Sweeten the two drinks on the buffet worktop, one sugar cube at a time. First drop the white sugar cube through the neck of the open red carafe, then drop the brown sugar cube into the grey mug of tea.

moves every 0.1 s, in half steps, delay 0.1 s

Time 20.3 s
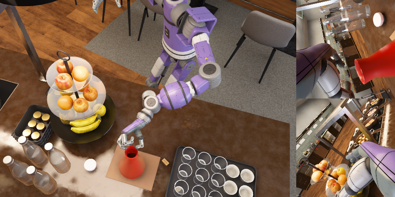C558 R460701501505525403402518500096t515488623i521606624m504606625r487607622e444724597 L494771353509540409599502510023t516479606i517426607m506456574r490460566e580729427

L547492510528478508500
L552502512530476509500
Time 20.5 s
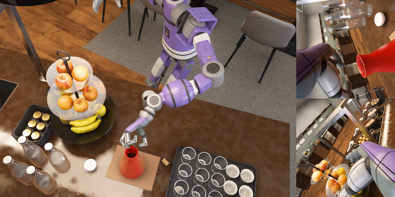C558 R460701501505525403402518500096t515488623i521606624m504606625r487607622e444724597 L498770354513547413599503517024t516480606i517426607m506456574r490460566e583729427

L562516509530474509500
L566528510530476509500
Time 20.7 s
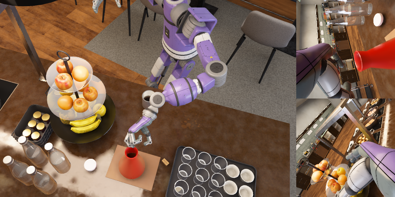C558 R460701501505525403402518500096t515488623i521606624m504606625r487607622e444724597 L504770355518557420597504525024t516480606i517426607m506456574r490460566e586729428

L573542510532476508500
L571552510530476509500
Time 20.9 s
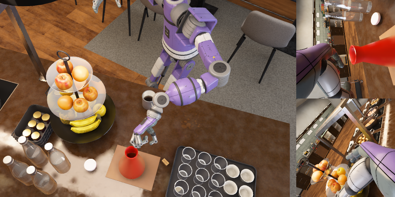C558 R460701501505525403402518500096t515488623i521606624m504606625r487607622e444724597 L511773356523566428594504534024t516480606i517426607m506456574r490460566e590730429

L572570508530474509500
L570580506530476509500
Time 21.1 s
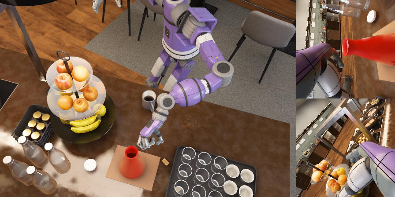C558 R460701501505525403402518500096t515488623i521606624m504606625r487607622e444724597 L518778358527574438591503542024t516480606i517426607m506456574r490460566e594731430

L565588504528478508500
L559594501528478508500
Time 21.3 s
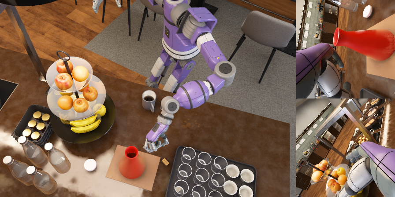C558 R460701501505525403402518500096t515488623i521606624m504606625r487607622e444724597 L525787359529581449587501550024t516480606i517426607m506456574r490460566e597733431

L549596501523480507500
L542592499521484508500
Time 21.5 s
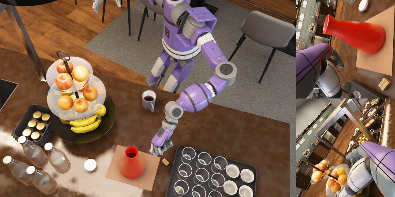C558 R460701501505525403402518500096t515488623i521606624m504606625r487607622e444724597 L532797359530586459582498557024t516480606i517426607m506456574r490460566e598734431

L529576499516488505500
L520556497512490504500
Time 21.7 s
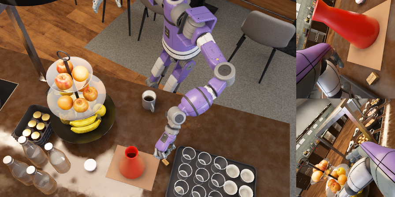C558 R460701501505525403402518500096t515488623i521606624m504606625r487607622e444724597 L536806360531590468579495561024t516480606i517426607m506456574r490460566e597735431

L508530499
hold
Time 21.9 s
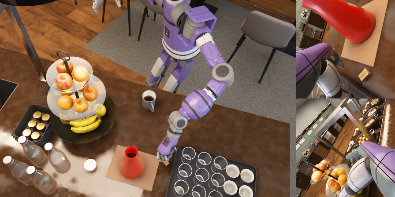C558 R460701501505525403402518500096t515488623i521606624m504606625r487607622e444724597 L538813360530591473577493564024t516480606i517426607m506456574r490460566e595735430

L500500500500500500500
hold
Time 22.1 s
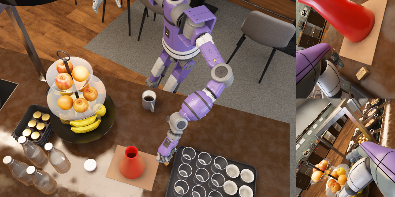C558 R460701501505525403402518500096t515488623i521606624m504606625r487607622e444724597 L539814360530592474576493564024t516480606i517426607m506456574r490460566e595735430

hold
L497514497500498500500
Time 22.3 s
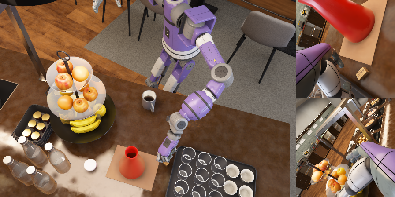C558 R460701501505525403402518500096t515488623i521606624m504606625r487607622e444724597 L539814360530592474576493564024t516480606i517426607m506456574r490460566e595735430

L492532494
L491550492500496500500
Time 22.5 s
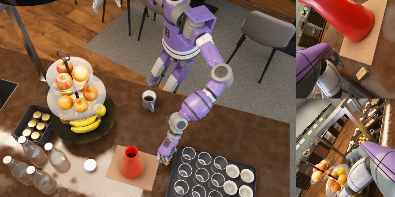C558 R460701501505525403402518500096t515488623i521606624m504606625r487607622e444724597 L539815359530592474576493565024t516480606i517426607m506456574r490460566e594735430

L492556494500496500500
L495552497
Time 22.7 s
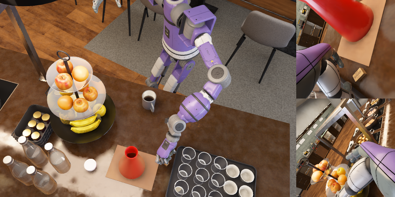C558 R460701501505525403402518500096t515488623i521606624m504606625r487607622e444724597 L538820359531592475575493566024t516480606i517426607m506456574r490460566e590736429

L497544499500498500500
L499532498
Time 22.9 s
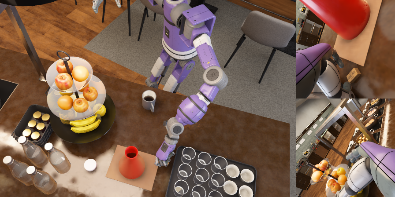C558 R460701501505525403402518500096t515488623i521606624m504606625r487607622e444724597 L537825358531592475574493567024t516480606i517426607m506456574r490460566e586738428

L500524500
L500512500
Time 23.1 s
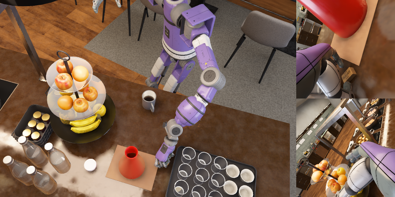C558 R460701501505525403402518500096t515488623i521606624m504606625r487607622e444724597 L537829358531592476574493567024t516480606i517426607m506456574r490460566e584739428

hold
hold
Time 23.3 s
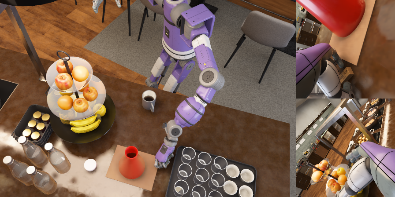C558 R460701501505525403402518500096t515488623i521606624m504606625r487607622e444724597 L537831358531592476574493567024t516480606i517426607m506456574r490460566e583740427

hold
Lt500496500i500505500
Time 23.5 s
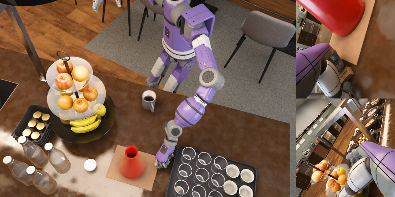C558 R460701501505525403402518500096t515488623i521606624m504606625r487607622e444724597 L537831358531592476574493567024t516480606i517426607m506456574r490460566e583740427

hold
Li500505500
